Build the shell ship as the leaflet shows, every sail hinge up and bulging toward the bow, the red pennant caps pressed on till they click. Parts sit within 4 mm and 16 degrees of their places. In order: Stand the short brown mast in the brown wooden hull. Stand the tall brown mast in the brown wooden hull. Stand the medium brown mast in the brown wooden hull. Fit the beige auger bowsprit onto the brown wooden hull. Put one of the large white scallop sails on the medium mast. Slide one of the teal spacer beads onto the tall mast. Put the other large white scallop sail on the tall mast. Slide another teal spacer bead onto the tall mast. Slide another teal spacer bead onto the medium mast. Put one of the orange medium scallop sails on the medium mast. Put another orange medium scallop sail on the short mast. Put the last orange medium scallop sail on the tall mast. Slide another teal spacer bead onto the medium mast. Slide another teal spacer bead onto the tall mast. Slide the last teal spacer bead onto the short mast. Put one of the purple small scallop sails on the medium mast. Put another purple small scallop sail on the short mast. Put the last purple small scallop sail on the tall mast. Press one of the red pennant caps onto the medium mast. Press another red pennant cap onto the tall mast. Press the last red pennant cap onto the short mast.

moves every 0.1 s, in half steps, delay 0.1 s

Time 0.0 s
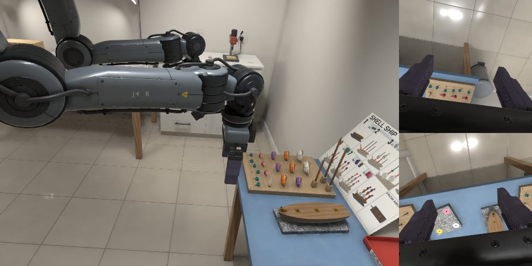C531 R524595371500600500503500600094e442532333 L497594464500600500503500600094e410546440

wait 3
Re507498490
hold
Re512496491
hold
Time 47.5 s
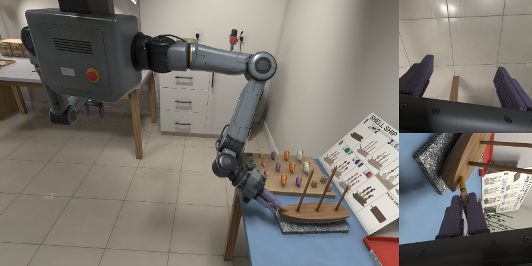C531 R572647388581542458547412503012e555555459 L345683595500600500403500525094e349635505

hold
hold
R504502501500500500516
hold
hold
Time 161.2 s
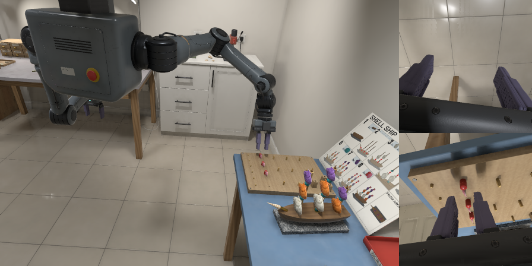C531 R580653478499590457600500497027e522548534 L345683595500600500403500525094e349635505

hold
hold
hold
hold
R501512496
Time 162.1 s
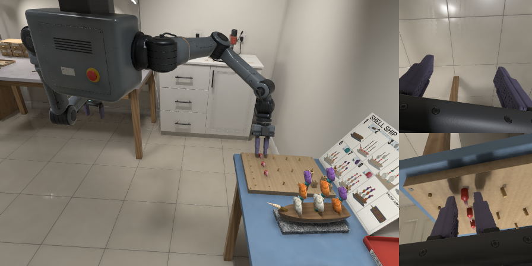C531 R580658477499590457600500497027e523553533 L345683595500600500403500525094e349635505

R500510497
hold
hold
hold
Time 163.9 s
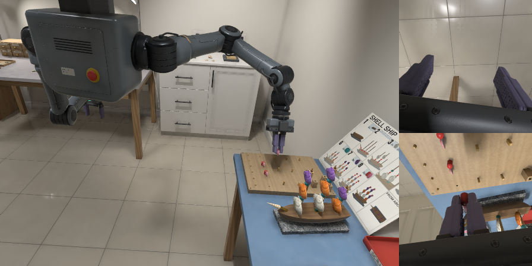C531 R586633445500591458600500500011e534543522 L345683595500600500403500525094e349635505

R511444408498498499500
R510444410500496500500
R509446409500496500500
R508446406500496500500
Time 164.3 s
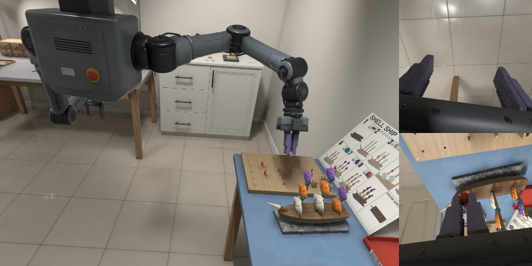C531 R588620425501591458600501503011e542541511 L345683595500600500403500525094e349635505

R508448406500496500500
R507452405
R505456406498496499500
R504466415
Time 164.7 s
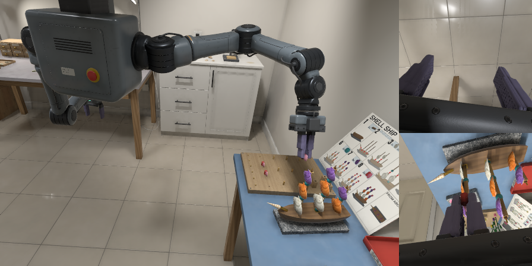C531 R590608404502591458600501505011e549538496 L345683595500600500403500525094e349635505

R502480434500498500500
R501490463
hold
hold
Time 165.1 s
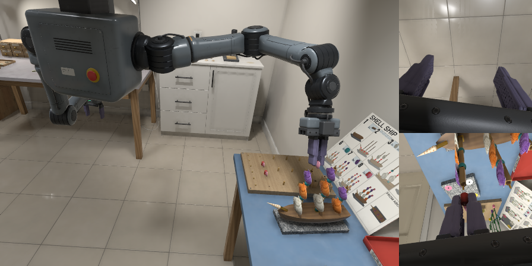C531 R590603389502591458600501507011e553537484 L345683595500600500403500525094e349635505

hold
R500508500
R500518500501500498500
R500520500
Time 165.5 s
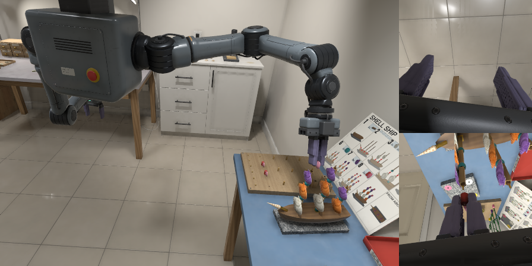C531 R590604390503591458600501507011e553538484 L345683595500600500403500525094e349635505

R499516502
R500508500
R500502500
hold
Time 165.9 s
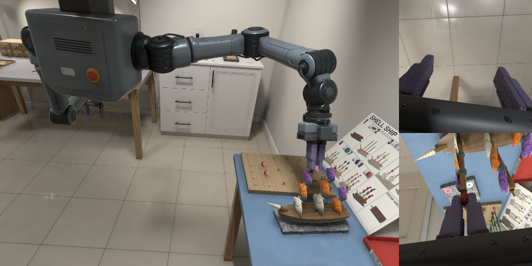C531 R590607390503591458600500507011e553538484 L345683595500600500403500525094e349635505

hold
hold
R503508500
R504514501
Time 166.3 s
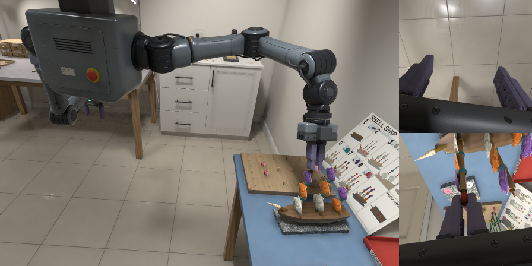C531 R590607390503591458600500507011e553538484 L345683595500600500403500525094e349635505

R500518500e500500500
R496524502e500502500
R494524505e500502500
hold
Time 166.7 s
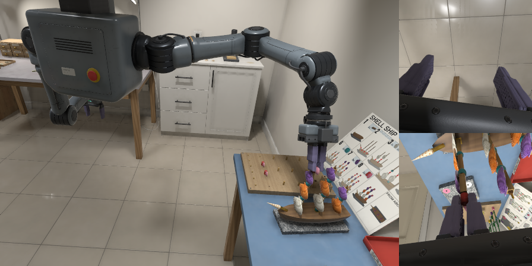C531 R591608389504590457600499507011e553538484 L346683595500600500403500525094e349635505

R495512504
R499500502
R500498500
hold
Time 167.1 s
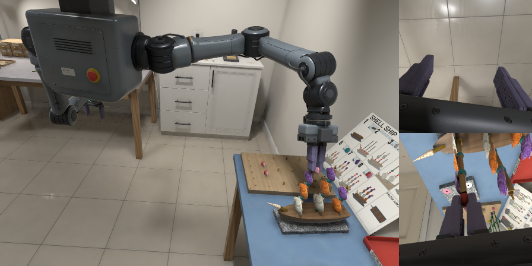C531 R591608390503590458600500507011e553538484 L345683595500600500403500525094e349635505

hold
hold
R499500502500500500516
hold
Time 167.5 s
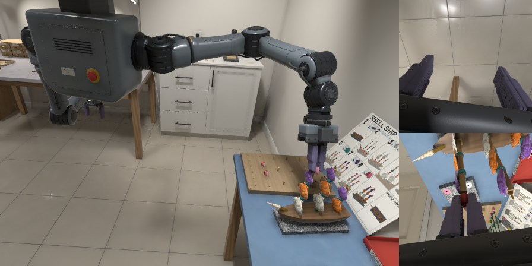C531 R591608389503591458600500507011e553538484 L345683595500600500403500525094e349635505

R500500500
hold
hold
hold
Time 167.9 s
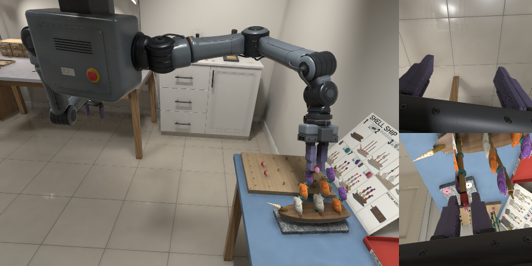C531 R591608389503591458600500507027e553538484 L345683595500600500403500525094e349635505

R499496504
R498482526
R495468554
R493472580
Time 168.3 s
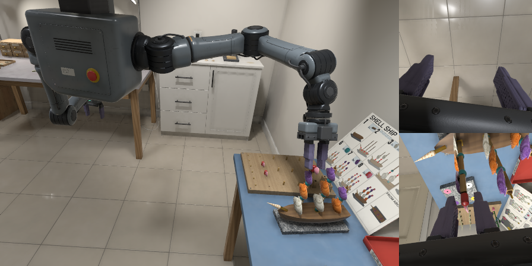C531 R591606392503591458600500507027e552537486 L345683595500600500403500525094e349635505

R491488596500502500500
R488510602500504500500
R488528599502504501500
R488540596502504501500
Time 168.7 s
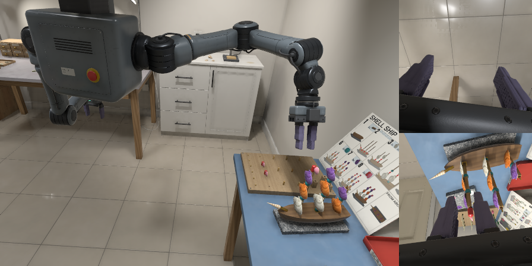C531 R589604412503591458600499506027e546536503 L345683595500600500403500525094e349635505

R489548592499506502500
R489556587
R489562584500504500500
R487566580500504500500
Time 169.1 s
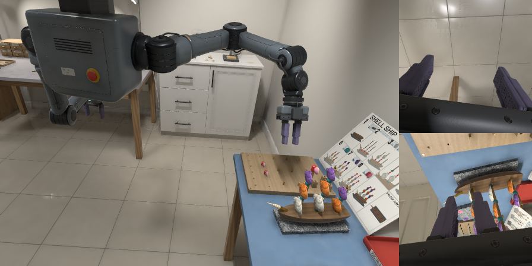C531 R586614433501590457600500503027e537540518 L345683595500600500403500525094e349635505

R485570576500504500500e467516537
R486574572500504500500
R485578569503504500500
R486582562501504498500
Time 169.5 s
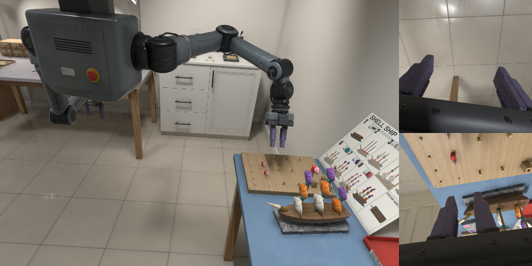C531 R583630450500590457600500499027e530544527 L345683595500600500403500525094e349635505

R486584555500502500500
R487576543
R490560527
R496534512
